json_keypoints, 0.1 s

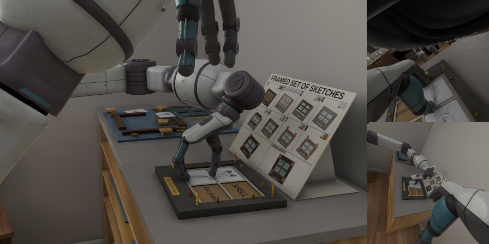R 438 -569 380, 0 0 -100, 71 71 0, 119, tips 21 -14 152, 30 130 154, 6 130 155. L 626 -155 37, 0 -1 -100, 99 -15 0, 57, tips 21 -19 153, 30 -97 155, 6 -97 154. Base. Camera 191 -1079 427, 38 89 -24, 92 -39 0
{"right": {"points": [437.9, -569.7, 500.2, 389.0, -618.4, 379.9, 487.2, -520.0, 380.5], "thumb": [21.3, -13.6, 151.9], "index": [29.9, 129.6, 153.6], "middle": [5.8, 130.3, 154.5]}, "left": {"points": [626.5, -154.2, 156.8, 664.4, -160.6, 36.8, 588.2, -149.3, 36.8], "thumb": [20.9, -19.2, 153.2], "index": [29.7, -96.6, 154.8], "middle": [5.7, -96.8, 154.4]}, "base": [0.0, 0.0, 0.000]}

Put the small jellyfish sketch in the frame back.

{"right": {"points": [438.0, -569.5, 500.3, 389.1, -618.2, 380.0, 487.3, -519.8, 380.6], "thumb": [21.2, -13.5, 151.9], "index": [30.0, 129.5, 153.6], "middle": [5.7, 130.2, 154.5]}, "left": {"points": [626.4, -154.2, 162.8, 664.6, -160.6, 42.8, 588.0, -149.3, 42.8], "thumb": [21.1, -19.4, 153.2], "index": [29.7, -96.3, 154.8], "middle": [5.8, -96.4, 154.5]}}
